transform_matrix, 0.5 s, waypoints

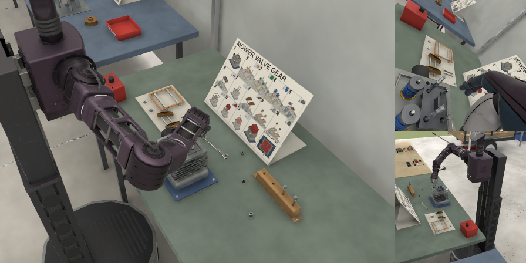R 359 -226 184, 6 7 -100, 50 86 9, 81, tips 13 -11 103, 20 89 104, 5 89 106, -8 34 55, -18 32 50. Base. Camera -89 -1000 1080, 37 61 -70, 86 -51 1
matrix: -0.865 0.498 0.058 0.359 0.501 0.862 0.075 -0.226 -0.013 0.094 -0.996 0.184; gripper: 0.081; thumb: 0.013 -0.011 0.103; index: 0.020 0.089 0.104; middle: 0.005 0.089 0.106; ring: -0.008 0.034 0.055; little: -0.018 0.032 0.050
base: 0.000 0.000 0.000

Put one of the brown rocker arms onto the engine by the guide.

matrix: -0.865 0.498 0.058 0.359 0.501 0.862 0.075 -0.226 -0.013 0.094 -0.996 0.246; index: 0.020 0.089 0.105; middle: 0.006 0.089 0.105; ring: -0.008 0.033 0.054
